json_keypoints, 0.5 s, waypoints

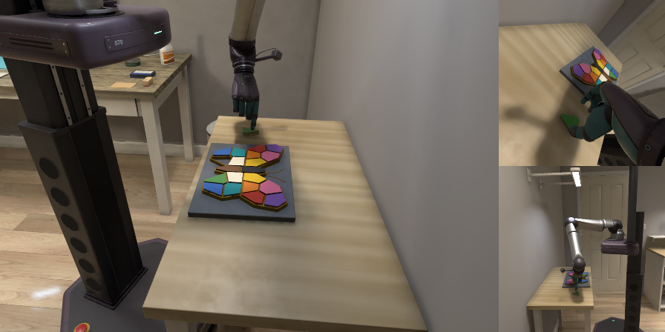R 298 294 51, 0 0 -100, 49 -87 0, 33, tips 15 14 125, 15 80 125, 6 44 75, -10 40 66, -22 39 59. Base. Camera 614 -515 444, -31 78 -54, 93 38 2
{"arm": {"points": [297.8, 294.2, 170.7, 285.1, 317.2, 50.6, 311.1, 270.8, 50.8], "thumb": [15.2, 13.5, 124.6], "index": [15.4, 79.6, 125.3], "middle": [5.8, 43.9, 74.5], "ring": [-9.6, 40.2, 65.7], "little": [-21.6, 39.5, 59.3]}, "base": [0.0, 0.0, 0.000]}

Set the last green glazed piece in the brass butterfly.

{"arm": {"points": [288.0, 304.1, 158.3, 277.3, 328.2, 38.3, 299.1, 279.3, 38.4], "thumb": [15.2, 13.2, 124.6], "index": [15.3, 80.2, 125.3], "middle": [5.8, 43.9, 73.8], "ring": [-9.6, 40.2, 65.4], "little": [-21.4, 39.3, 58.8]}}
